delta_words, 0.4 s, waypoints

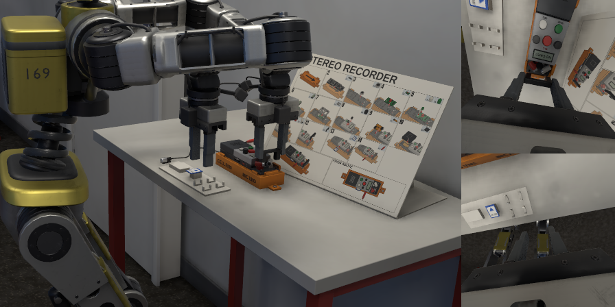R -40 517 1449, 0 100 0, 58 0 -81, 40. L 112 531 1552, 0 100 0, 83 0 55, 51. Base. Camera 615, 1 33 94, 100 -4 0

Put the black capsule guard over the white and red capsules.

R right 0 L left 1 down 9 near 1 tipright 1 close 9 B500500500
